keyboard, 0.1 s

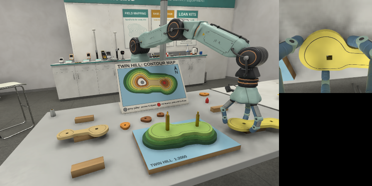R 390 289 497, 0 100 0, 92 0 -38, 87, tips 0 -52 147, 45 26 147, -44 25 147. Base. Camera 1128, -1 28 96, 100 5 0

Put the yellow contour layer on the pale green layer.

> x19 thumb 0 6 -1 index -10 -6 -3 middle 10 -6 -3
